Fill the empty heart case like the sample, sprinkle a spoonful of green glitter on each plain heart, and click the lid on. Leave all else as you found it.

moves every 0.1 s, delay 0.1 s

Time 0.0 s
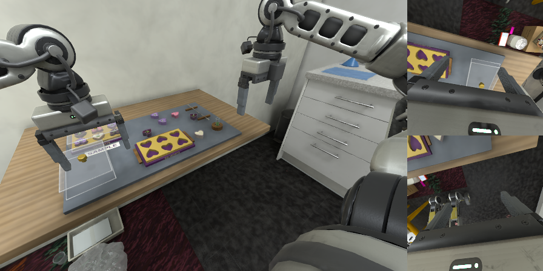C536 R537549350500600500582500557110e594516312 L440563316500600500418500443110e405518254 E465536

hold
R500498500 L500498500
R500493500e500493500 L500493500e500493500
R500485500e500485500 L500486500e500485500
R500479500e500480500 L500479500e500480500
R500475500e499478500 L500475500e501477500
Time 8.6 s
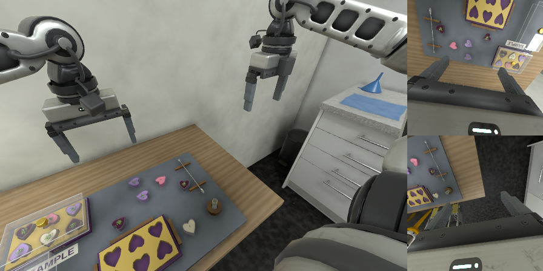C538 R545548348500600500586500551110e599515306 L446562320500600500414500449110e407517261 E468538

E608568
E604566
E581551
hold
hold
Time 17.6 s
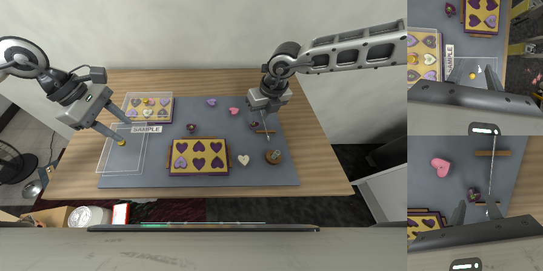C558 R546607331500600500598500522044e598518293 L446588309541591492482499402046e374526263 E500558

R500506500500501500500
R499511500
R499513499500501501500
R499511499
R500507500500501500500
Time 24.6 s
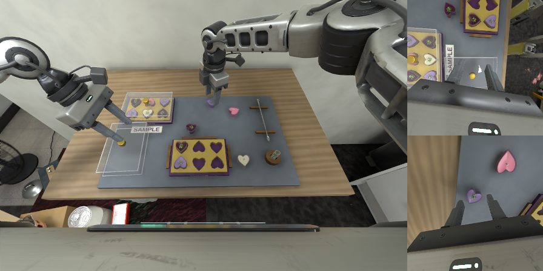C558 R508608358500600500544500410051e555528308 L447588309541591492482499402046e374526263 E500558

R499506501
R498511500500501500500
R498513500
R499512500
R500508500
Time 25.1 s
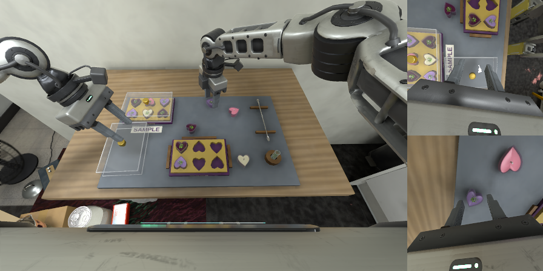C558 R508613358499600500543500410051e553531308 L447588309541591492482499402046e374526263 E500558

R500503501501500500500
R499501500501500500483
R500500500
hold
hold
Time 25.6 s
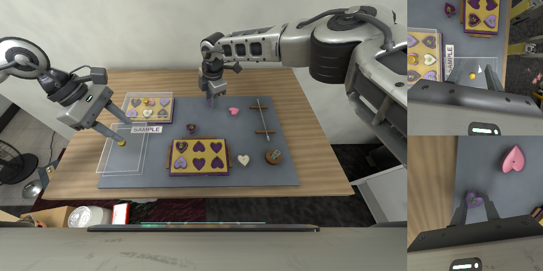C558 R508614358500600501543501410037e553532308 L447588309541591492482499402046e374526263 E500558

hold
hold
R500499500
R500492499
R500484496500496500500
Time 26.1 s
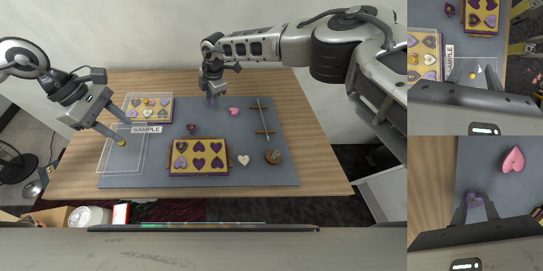C558 R508614358500600501543501410037e553532308 L447588309541591492482499402046e374526263 E500558

R501479484500482499500
R503479470500467499500
R503487461499457500500
R504496457499453500500e524486497
R504501455499451500500e521487496
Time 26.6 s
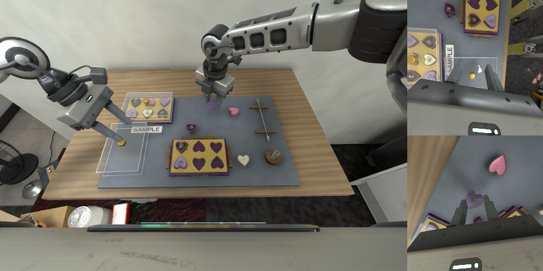C558 R508605344500600501583501444037e563523308 L447588309541591492482499402046e374526263 E500558

R504500455499451499500
R504500455500452499500
R504501456500452500500
R503501456499452500500
R503501459499455499500
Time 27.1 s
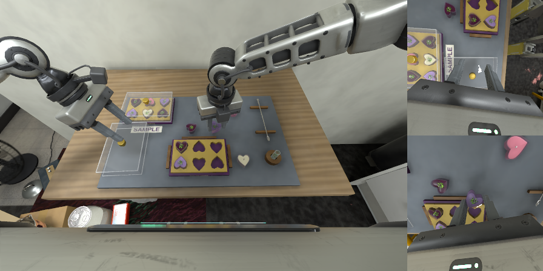C558 R510605320499600501595500532037e573518305 L447588309541591492482499402046e374526263 E500558

R502506471499468499500
R502511484499482500500
R501508493499493500500
hold
R499500500
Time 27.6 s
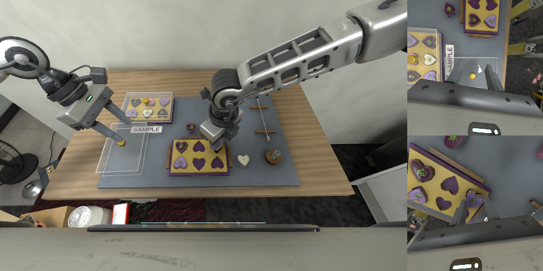C558 R511608309500600500573500568037e575519305 L447588309541591492482499402046e374526263 E500558

hold
R500501500
R500503500
R500505499
R500508499
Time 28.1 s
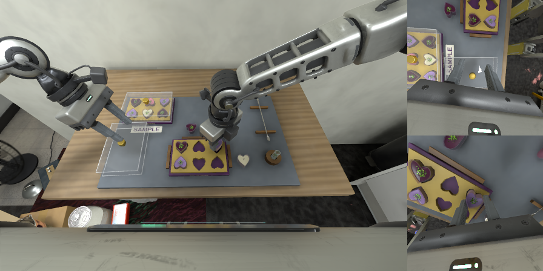C558 R511609309500600500574500568037e574519305 L447588309541591492482499402046e374526263 E500558

R500509500e497502501
R500506500
hold
R500501500500500500497
hold
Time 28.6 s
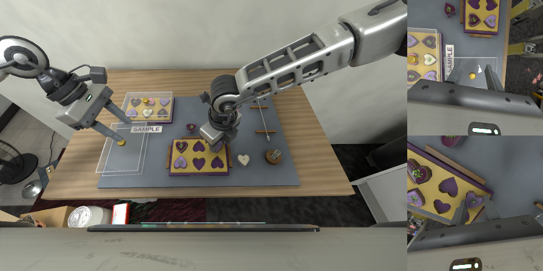C558 R511611309500600500574500568037e573520305 L447588309541591492482499402046e374526263 E500558

hold
hold
R500501500500500500510
hold
hold
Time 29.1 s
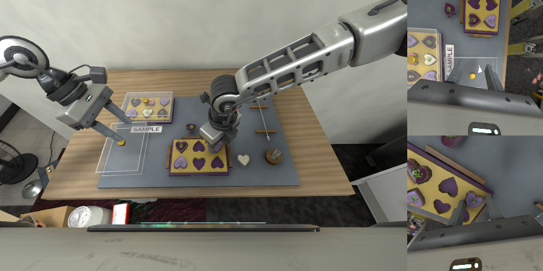C558 R511611309500600500573500568047e573520305 L447588309541591492482499402046e374526263 E500558

hold
hold
hold
R500496501
R500490501
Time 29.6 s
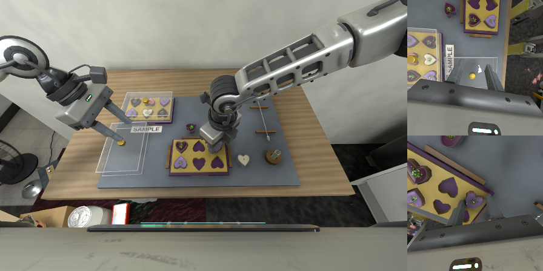C558 R511611309500600500574500568047e573520305 L447588309541591492482499402046e374526263 E500558

R504485509500508500505
R511484523500521500500
R516487536500533500500
R519494543500540500500
R521499547500543500500
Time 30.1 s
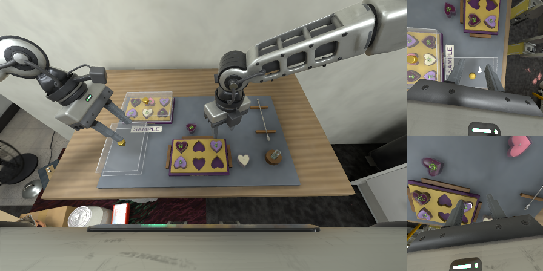C558 R516604320500600500593500537052e578517304 L447588309541591492482499402046e373526263 E500558

R521501548500544500500e504503499
R521500547501543500500
R519500544501540500500
R515504533500530500500
R508510518500516500500
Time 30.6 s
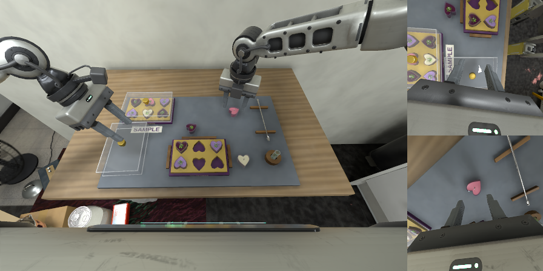C558 R528605345500600500592500460052e580520303 L447588309541591492482499402046e374526263 E500558

R503509507501506500500
R501505502
hold
hold
hold
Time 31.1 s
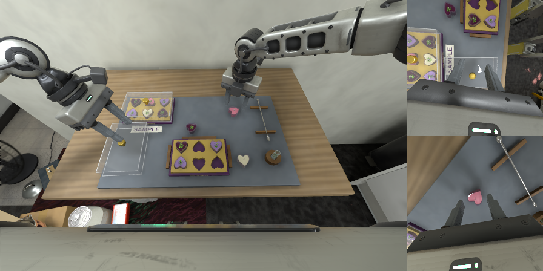C558 R529608348500600500587500451052e578523304 L447588309541591492482499402046e374526263 E500558

R499502500
R499506500
R499511500500499499500
R499513500499498499500
R499511499499498500500
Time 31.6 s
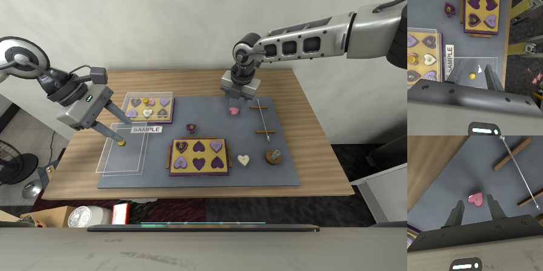C558 R529611348501600500588500453052e577524304 L447588309541591492482499402046e374526263 E500558

R499507500500499500500
R500504500
R500502500500499500483
hold
R500500500500500500500
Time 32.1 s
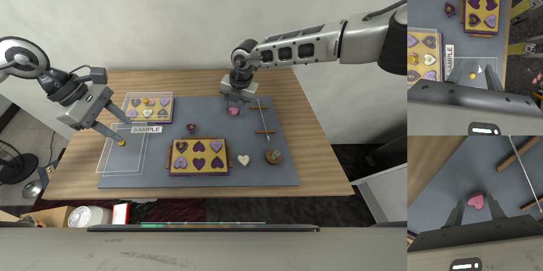C558 R529614348501600500589499454038e576526305 L447588309541591492482499402046e374526263 E500558

hold
hold
hold
R500498499
R499491499
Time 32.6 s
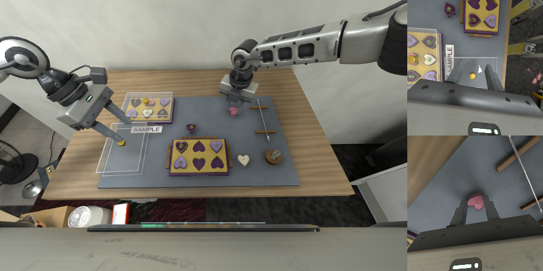C558 R529614348501600500589499454037e576526305 L447588309541591492482499402046e374526263 E500558

R497482497500497500500
R488475486500487500500
R477473472500475500500e499479499
R467483460500466500500e492483501
R462495453499459500500e486491503
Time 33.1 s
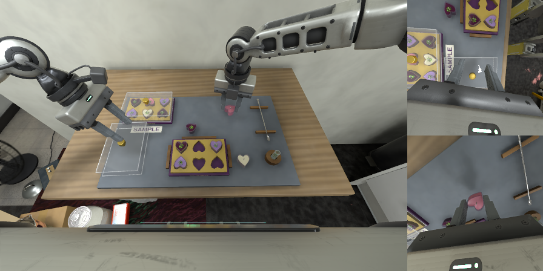C558 R521603339501600500598499479037e577519304 L447588309541591492482499402046e374526263 E500558

R459500451499456500500
R460500451499457500500
R462502452499459500500
R466505457499463500500
R477511473500476500500
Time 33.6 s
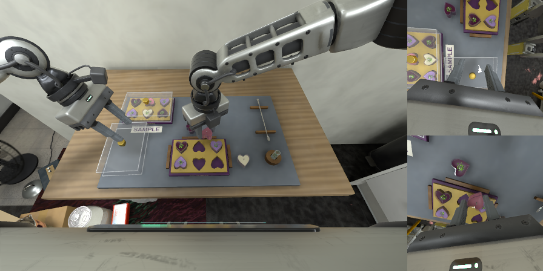C558 R499603313501600500583499556037e566517307 L447588309541591492482499402046e374526263 E500558

R490515488500490500500
R498511497
R500503500500500501500
R500500500
hold
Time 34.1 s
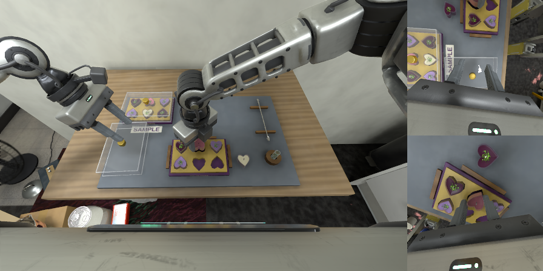C558 R495608308500600500573500568037e559520308 L447588309541591492482499402046e374526263 E500558

hold
R500503500
R500506500
R500508500
R500508500
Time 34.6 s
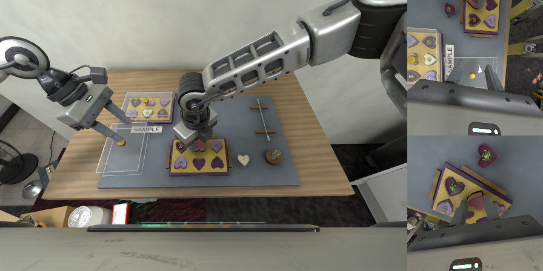C558 R495609308500600500574500568037e559521308 L447588309541591492482499402046e374526263 E500558

R500506501
hold
R500500500
hold
R500500500500500500510
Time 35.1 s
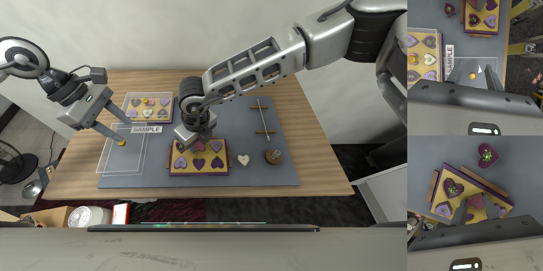C558 R495611308500600500574500568037e559523308 L447588309541591492482499402046e374526263 E500558

hold
hold
hold
hold
hold
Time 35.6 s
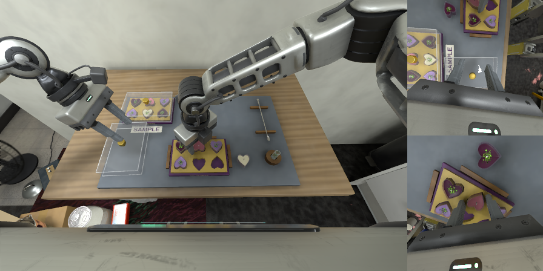C558 R495611308500600500574500568047e559523308 L447588309541591492482499402046e374526263 E500558

R500499500
R500493501500501500500
R499487503500505500505
R497484513500518500500e498488499
R493485523500532500500e494493500
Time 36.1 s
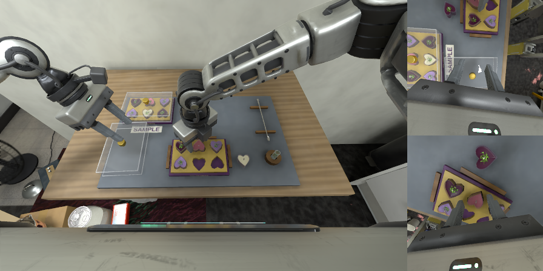C558 R495608309500600500578500563052e559521308 L447588309541591492482499402046e374526263 E500558

R491491529500540500500e493498500
R491498531500543500500
R491501531500543500500
R491501529500541500500
R494506520501528500500
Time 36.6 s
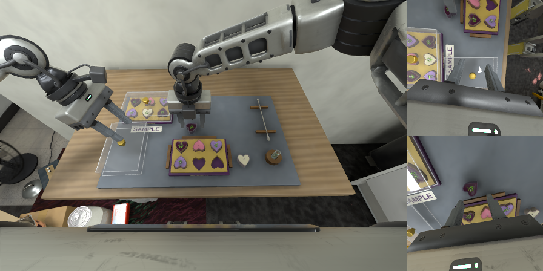C558 R490604326500600499600499491052e555520308 L447588309541591492482499402046e374526263 E500558

R497511510501514500500
R499508504501505500500
hold
hold
hold
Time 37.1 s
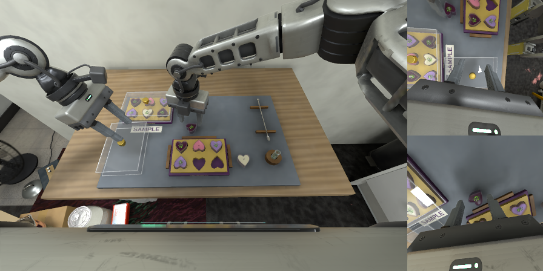C558 R489607330501600500596499471052e551523308 L447588309541591492482499402046e374526263 E500558

R500503499
R500507499500499501500
R499511498500498501500
R499513498500498501500
R499511499500498500500
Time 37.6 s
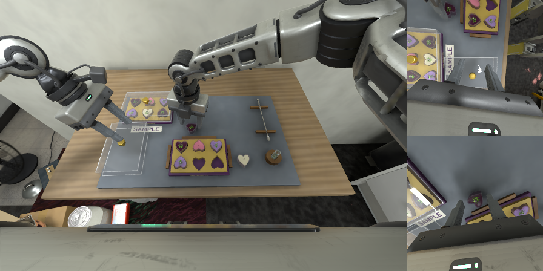C558 R489611329500600500596500473052e551525308 L447588309541591492482499402046e374526263 E500558

R499508499
hold
R500501500500500500483
hold
hold
